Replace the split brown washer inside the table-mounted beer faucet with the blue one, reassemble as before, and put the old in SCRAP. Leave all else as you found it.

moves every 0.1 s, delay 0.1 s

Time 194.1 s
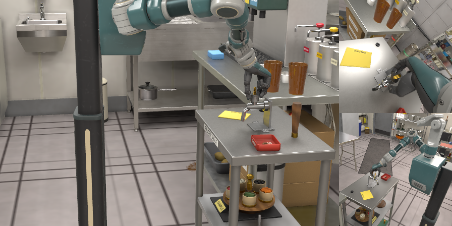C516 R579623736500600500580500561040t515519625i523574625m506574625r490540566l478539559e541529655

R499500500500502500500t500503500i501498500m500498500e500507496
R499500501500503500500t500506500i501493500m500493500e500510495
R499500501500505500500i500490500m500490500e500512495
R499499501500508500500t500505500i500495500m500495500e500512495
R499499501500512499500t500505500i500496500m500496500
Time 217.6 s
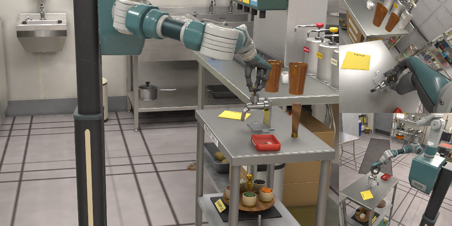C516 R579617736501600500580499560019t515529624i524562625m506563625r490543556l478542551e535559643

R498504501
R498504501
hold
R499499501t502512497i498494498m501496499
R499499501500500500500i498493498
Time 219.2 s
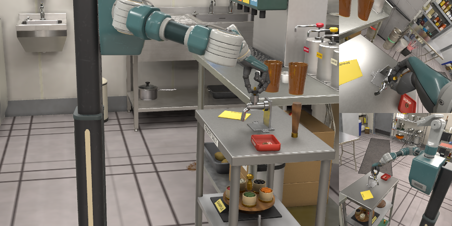C516 R579618736501600501600499510018t515530624i524562625m506564625r490543556l478542551e539564650

R499501502499558499500e523489553
R499501501499557500500e522472553
R499500501499557500500e518465553
R499500501499557500500e512468548
R499500500499558500500e508468545
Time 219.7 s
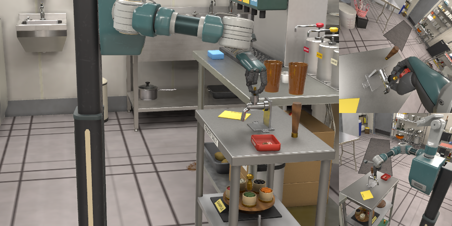C516 R579618736501600500553499415018t515530624i524562625m506564625r490543556l478542551e552554679

R499500500499558501500e504470540
R499500500499558501500
R500500500500558500500
R499501500500557500500
R499500500500557500500
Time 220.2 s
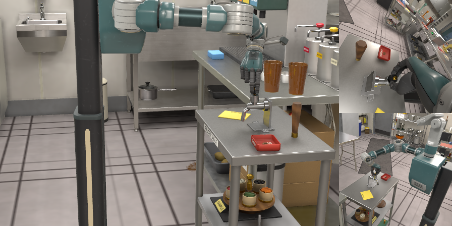C516 R579618736500600499464499407019t515530624i524562625m507564625r490543556l478542551e553549691

R499500501500557500500e501486503
R499500501500557499500
R499499501500557499500
R499500500501557500500t501511497e499506469
R499500500501557500500
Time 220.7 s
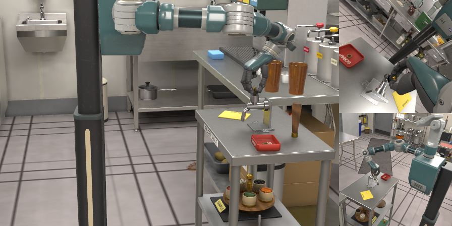C516 R579618736499600500400499492018t516530624i524563625m507563625r490543556l478542551e553550685

R498500500500557499500
R498500501500557500500e489506448
R498500501500557500500
R498500501500557499500
R498500501500557499500
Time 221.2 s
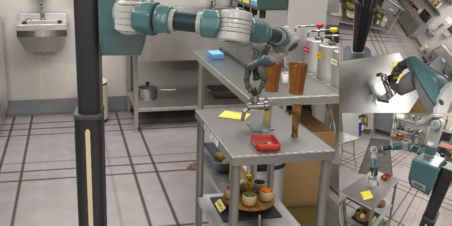C516 R580618736499600500433500574019t515529624i524562625m507563625r490543556l478542551e548550665

R498500501500553499500
R498500501501534500500
hold
hold
R498500501t502510498i499494498m499496498
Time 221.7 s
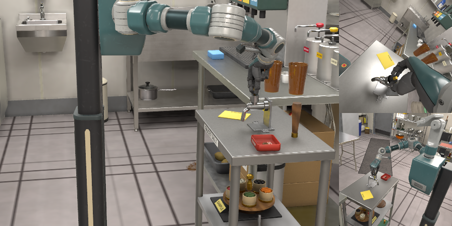C516 R580618736499600501488499599019t515529624i524562625m507563625r490543556l478542551e541546649

Rt501506499i499496499m500498499
R498500501499499499500t500502500i500499500m500499500
R498500501499497499500t500500499i500501500m501501500
R499500501500494500500t500499500i500501500m500501500
R499500501500491500500t500499500i500502500m500502500
R499500500500487500500t500498500i500503500m500503500
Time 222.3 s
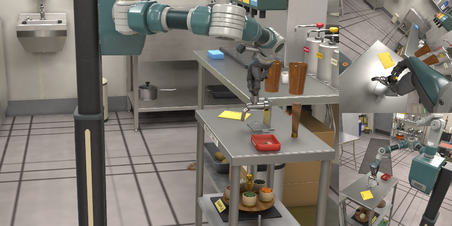C516 R579618736500600501483499599022t514527624i524563625m507564625r490543556l478542551e541546650

R499500501500480500500t500495500i500507500m500506500r500499501l500499501
R499500501500465500500t501495500i500507500r500499502l500499504
R500500501500451500500t501497500m500504500r500498506l500499503
R500500502500444500500r500499504l501499506
R500499502500442500500r500499507l501499504
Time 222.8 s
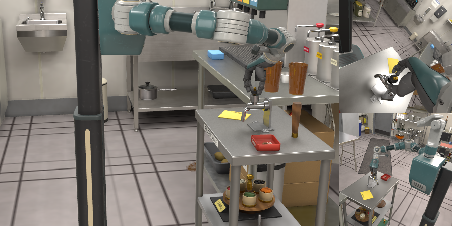C516 R579618736500600501438500578034t515522624i524571625m506571625r490542558l478540554e546551660

R499499501499441500500l500500503
R499499501499441500500r500499503l500500502e508495553
R499499501499442500500r500500502
R499499500499442499500
R499499500499442499500
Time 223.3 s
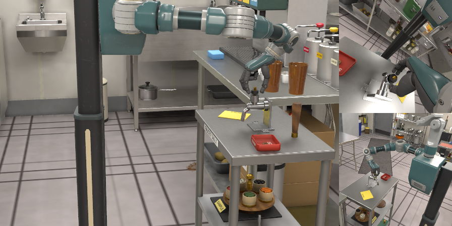C516 R580618737499600501401500486034t515522624i524571625m507571625r490540565l478540559e553550685

R499499500499441499500l501499501
R499500501499441500500
R499500501500442500500
R499499501500443500500
R499499500500442500500e499478493
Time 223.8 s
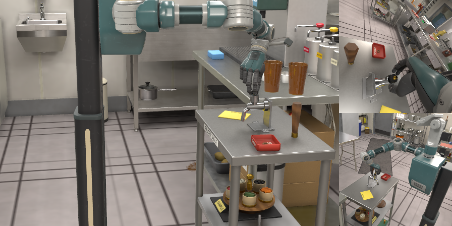C516 R580618737500600500472500404034t515522624i524571625m507571625r490540566l479539560e553542692

R498500500500442500500
R498500500500442500500
R498500500500443500500
R499499500500443500500
R498499501500443501500
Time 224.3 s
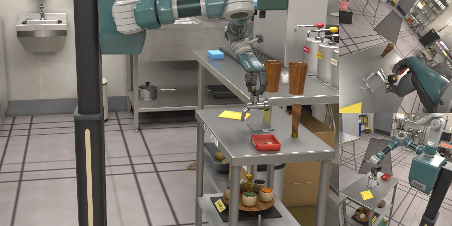C516 R579618736501600500569500428034t515522624i524571625m507571625r490540566l479539560e551531680

R498500501500442501500
R498500501500442500500e486488455
R499500501501442500500e483496450
R499499501501442500500e482502452
R500500500501446500500
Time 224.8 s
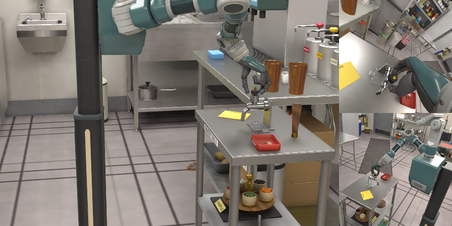C516 R579618737500600500597500523034t515522624i524571625m507571625r490540566l479539560e543528658

R501499500501466500500
R501499501501487500500
hold
hold
hold
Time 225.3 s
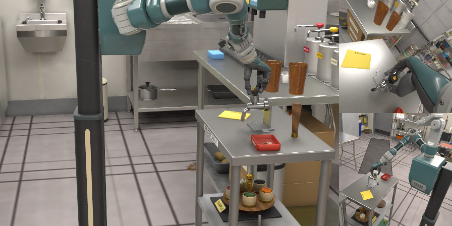C516 R579618736500600500579500561034t515522624i524571625m507571625r490540566l479539560e540525654

hold
hold
hold
hold
R499499501500501500500t500505500i500495500m500495500e500504498
R499499501500503500500t500510500m500490500e500507497
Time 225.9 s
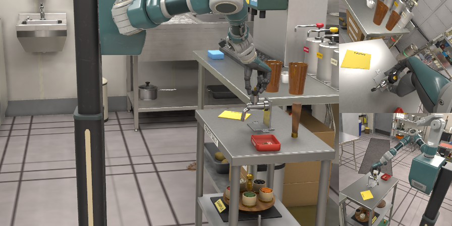C516 R579618736500600500580500560034t515522624i524571625m507571625r490540566l479539560e540526654

R499499501500505500500i500495500m500495500e501511497
R499499501499507500500t500503500i500495500m500495500e501510496
R499499501499512500500t500499500i500499500m500499500
R499500501500519499500t501504499i499498499m500496499r500500499l500500499
R499500501500535499500t501510497i499496498m499494497r500500497l501500497
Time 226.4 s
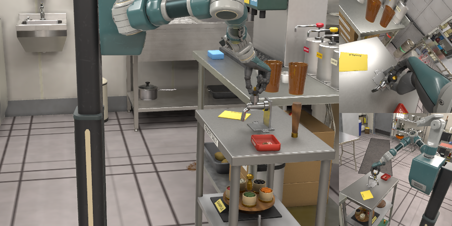C516 R580618736500600500590500544021t515528624i524565625m507564626r490540566l479539560e541531653

R499500501500549500500m499495498e516511533
R499500502499557500500r500500497
R500499501499558499500t500510497i499495499m500495498r500500497l501500497
R500499501499558499500t501511497i499495499e514511549
R500499501499559499500t501512497m500494498r500500497e510507546
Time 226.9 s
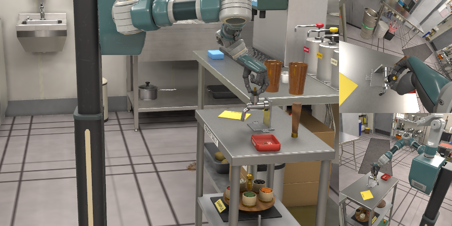C516 R579618736500600501592500461019t515530624i523564625m506563625r490540562l479539556e549536668

R500499501499559500500m500495498r500500497l500500498
R500499501499559500500t501513497i500495499m500494498l500500498
R500499500499559500500r500501497l500501498e503512530
R500499500499558500500e501501529
R500499500500558500500e501502524
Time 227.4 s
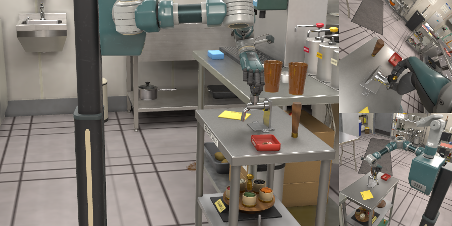C516 R579618736500600500502500400019t514529624i524563625m506562625r490541558l479540552e553542691

R501499500500559499500t502514496r500501499l500501499e500505515
R501499500500559499500
R501499500500559500500
R500499500501559500500t503513496r499501499l500501499e501512487
R500499499501559499500
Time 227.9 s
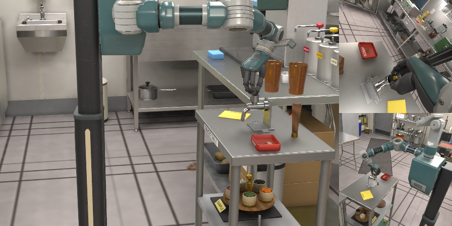C516 R579618736500600499420499439018t514530624i524563625m506563625r490541557l479541552e554546693

R500499499500559499500
R500499499500559500500
R499499500501559499500
R499499500501560499500
R499499500501560499500
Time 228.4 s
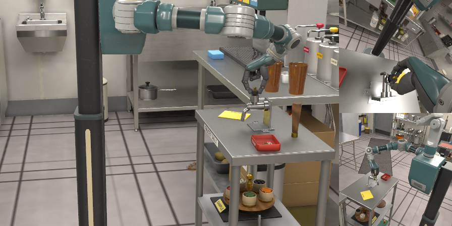C516 R580618736500600499407501538018t514530624i524563625m506563625r490542556l478542551e552549677

R499499500501560499500
R498499500500559499500
R498499500501555499500
R498499501501536499500
R498499501501515500500
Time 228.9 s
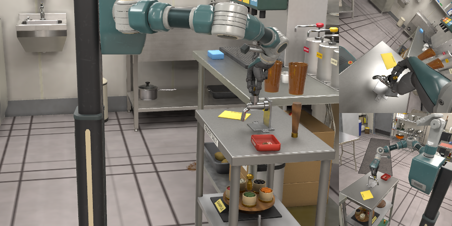C516 R580618736500600499485501599018t513530624i524563625m506564625r490542556l478542551e541544651

R499499501501503500500
hold
Rt503509498i499496499m500495498r500501499
R498499501500499499500t501503499i500499499m500498499r500501500
R498499501500497499500t500499500i500501500m500501500r500499500
R499499501500494499500t500499500i500502500r500499500
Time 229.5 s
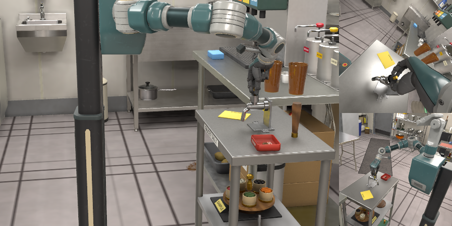C516 R580618736500600500487500599020t513529624i524563625m506564625r490543556l478542551e541544650

R499499501500491499500t500499500i500502500m500502500
R500500501500486499500t500498500i500503500m500502500
R500500501500480500500t500495500i500506500m500507500r500500502l500499501
R501500501500466500500t501494500r500499504
R500500501500451500500t501496501m500504500r500501505l501498505
